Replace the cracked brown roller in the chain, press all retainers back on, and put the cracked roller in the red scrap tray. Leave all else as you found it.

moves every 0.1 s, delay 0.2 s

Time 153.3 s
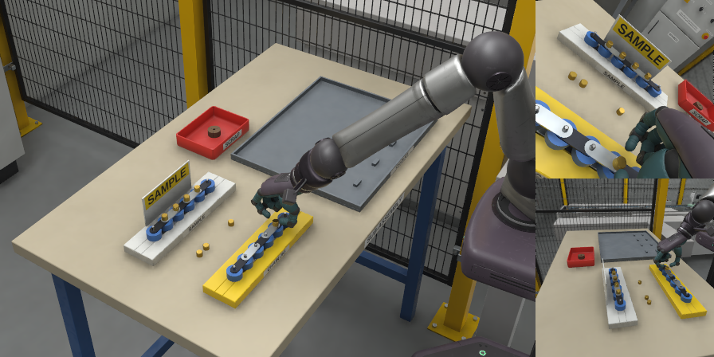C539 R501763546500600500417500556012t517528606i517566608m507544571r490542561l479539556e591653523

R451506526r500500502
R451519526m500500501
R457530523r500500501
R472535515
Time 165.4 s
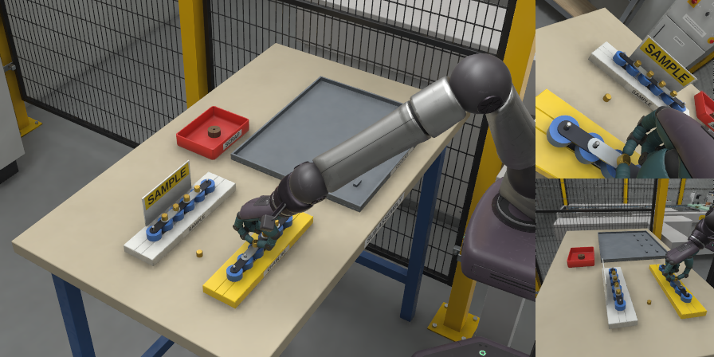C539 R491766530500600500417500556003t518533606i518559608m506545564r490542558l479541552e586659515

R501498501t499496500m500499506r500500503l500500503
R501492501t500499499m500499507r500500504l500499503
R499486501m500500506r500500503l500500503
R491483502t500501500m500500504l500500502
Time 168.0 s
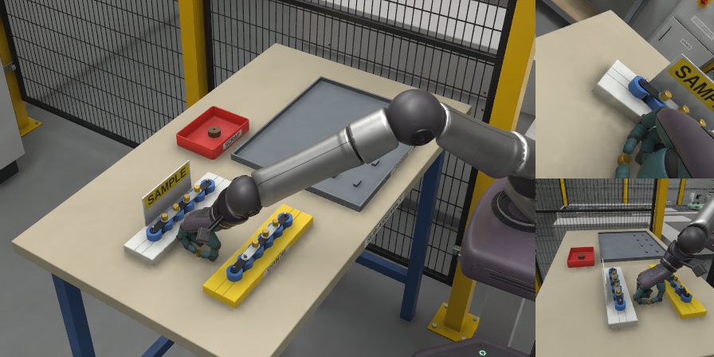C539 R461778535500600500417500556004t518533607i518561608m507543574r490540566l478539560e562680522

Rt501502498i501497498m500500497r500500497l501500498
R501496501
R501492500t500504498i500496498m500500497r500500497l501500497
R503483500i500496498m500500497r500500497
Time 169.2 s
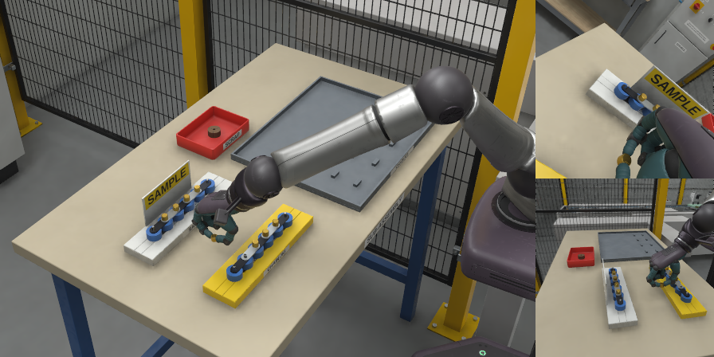C539 R472762530500600500417500556002t518534606i518558608m507544566r490540559l479540554e575667520

R524500491
R515500495
R508500498
hold
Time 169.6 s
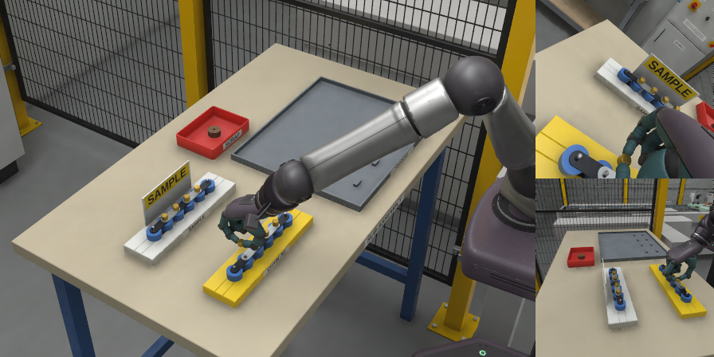C539 R485761525500600500417500556002t518534606i518558608m507544565r490542557l478541552e584660516

hold
hold
R501500497
R500502495
R500503493
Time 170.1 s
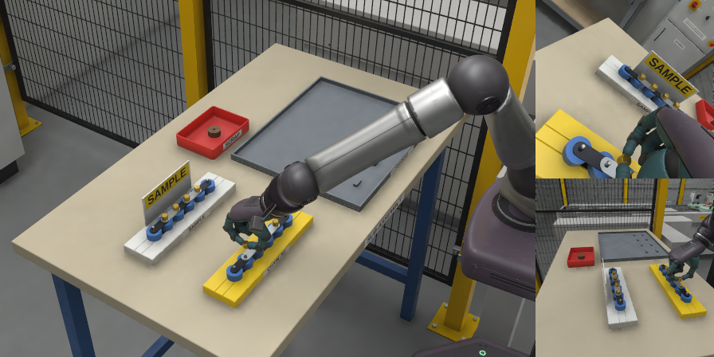C539 R486761525500600500417500556002t518534606i518558608m507544565r490542557l478541552e585660515

R500504495
R501504497
R501505499
R501504500
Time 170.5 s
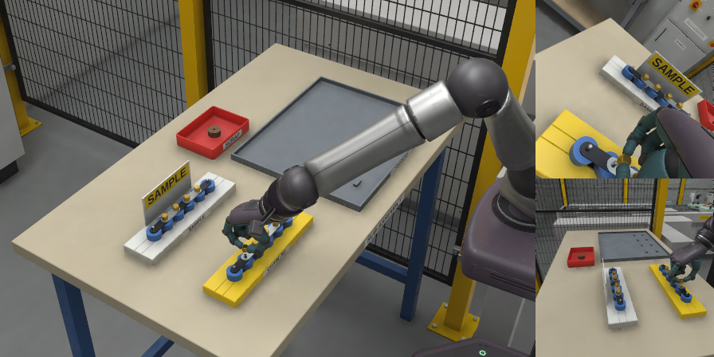C539 R486762522500600500417500556002t518534606i518558608m507544565r490542557l478541552e584661514

R501504501
R501504501
R501504501
hold
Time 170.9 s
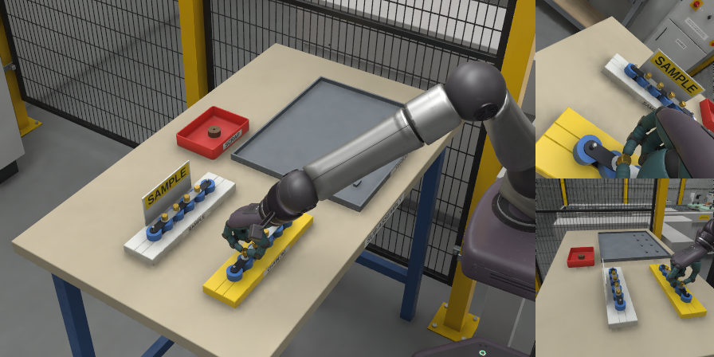C539 R486764522500600500417500556002t518534606i518558608m507544565r490542557l478541552e583662513

hold
hold
R502500500t500502500
R502501500t500501500i500499500
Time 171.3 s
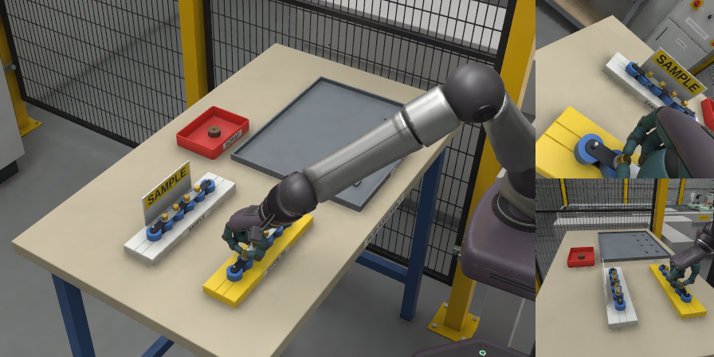C539 R486766522500600500417500556002t518534606i518558608m507544565r490542557l478541552e583662513

Rt500499500i500501500
Rt500497500i500503500
hold
Rt500498500
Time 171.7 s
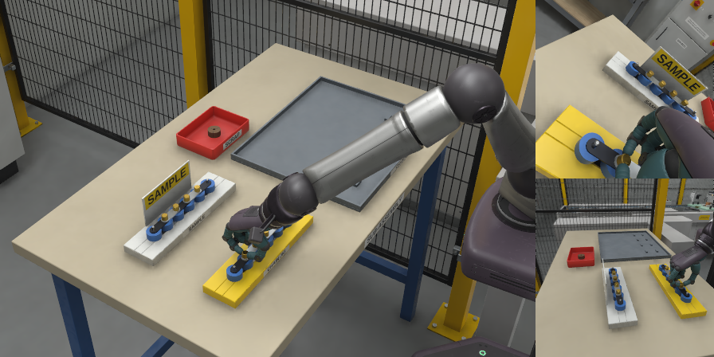C539 R486766522500600500417500556003t518533606i518559608m507544565r490542557l478541552e583662513

R501497500t500500499i500502500m500499504r500499502l500500502
R501494500t500501500m500500506r500499504l500500503
R501490500m500500506l500499503
R501489501t500500501m500500505l500500503
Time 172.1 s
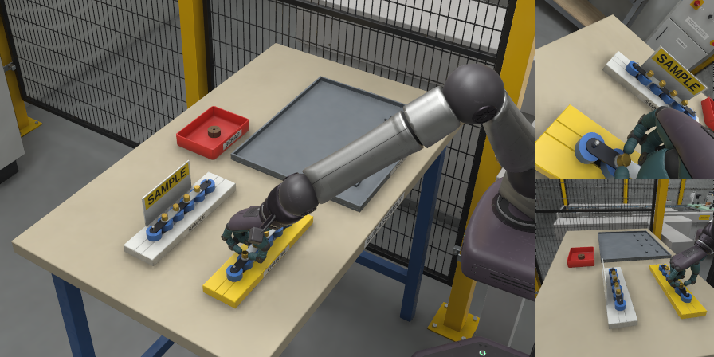C539 R486766522500600500417500556007t518530606i518562608m507544565r490542558l478541552e583662513

R501490501r500500502l501498503
R501493501m500500502r500500502l501498503
Rr500500502l501499503
Rm500500501r500500502
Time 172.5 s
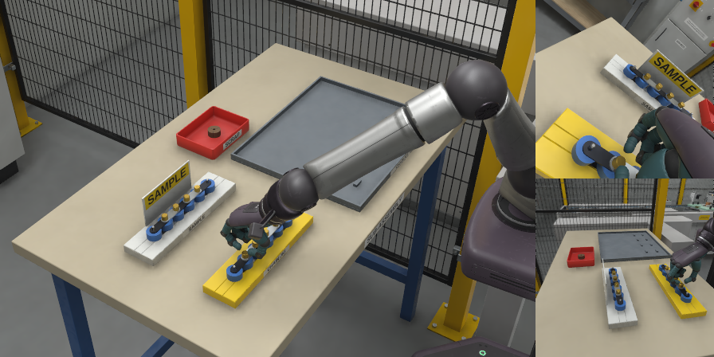C539 R486763522500600500417500556007t518531607i518563608m507543573r490541562l478540557e584661514

Rr500500502
hold
Rr500499501
Rt499505500i500495500r500499501
hold
Ri500495500
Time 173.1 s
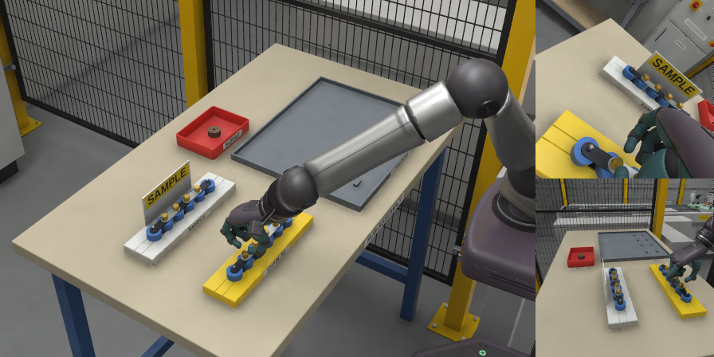C539 R486762522500600500417500556007t518531607i518563608m507543574r490541565l479539560e584661514

Ri500495500
Rt501501500i501495500
Rt501502500i501495500
Rt500503500i500496500
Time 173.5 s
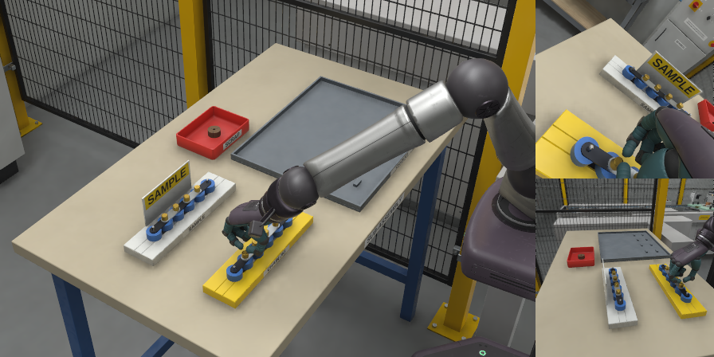C539 R486762522500600500417500556000t517536607i518557608m507543574r490540566l479539560e584661514

Rt500503499
Rt500504499
R501502501t500505499i500499499
R501506501t500500499i500498499
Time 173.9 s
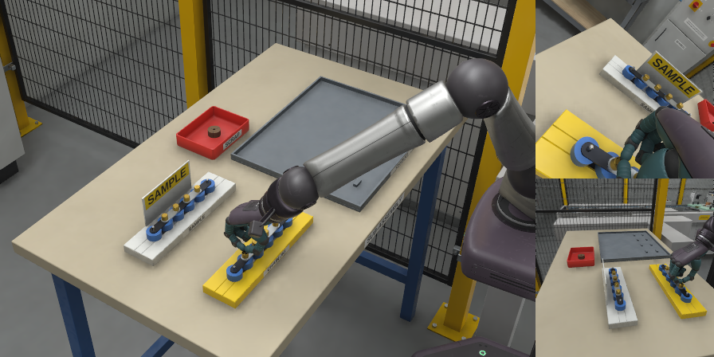C539 R486762522500600500417500556000t518538607i519552608m507543574r490540566l479539560e584661514

R501508501t500501499i501496498m500500499r500500499l500500499
R501507500m500500497r500500497l500500497
R502507500t500502499
R502508499t500503499m500500497r500500497l501500497
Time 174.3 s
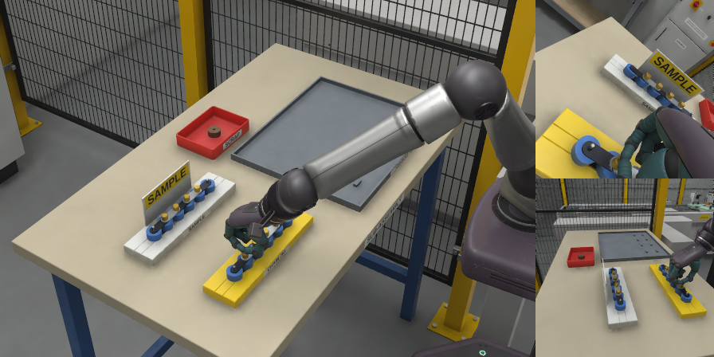C539 R486764523500600500417500556000t517539606i519551608m507543574r490540566l479539559e583662513

Ri500497499m500500497r500500497l501501498
Rm500500497l501501498
Rm500500497r500501498l500501498
R503506500
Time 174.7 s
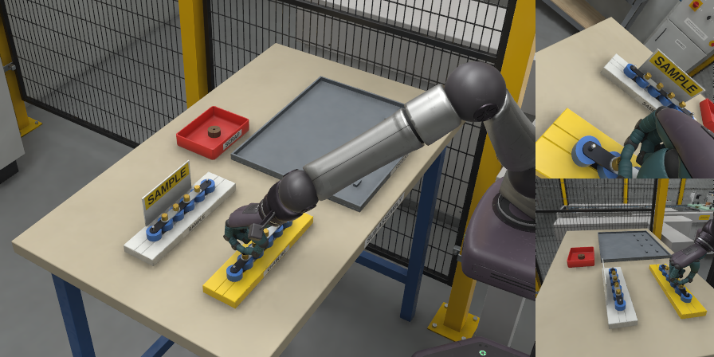C539 R486764523499600500417500556000t517539605i520550606m507543570r490540562l479539556e583662513

hold
R503505500
R503499501
R504492503
R509489510r500501499
R514489518t501503499m500501499
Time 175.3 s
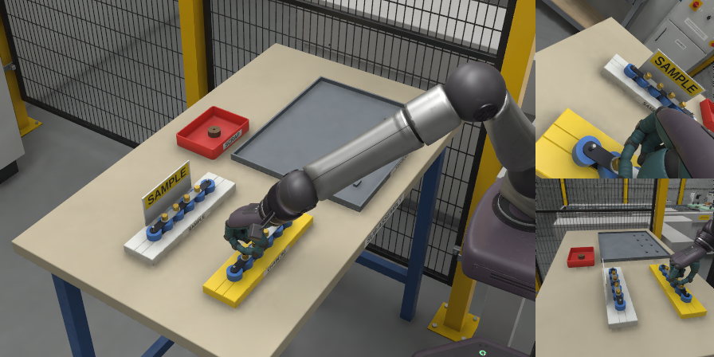C539 R486764522500600500417500556000t517539605i519550607m507544567r490541560l479541554e583662513

R516495522
R513501520
R508506513
R505507506
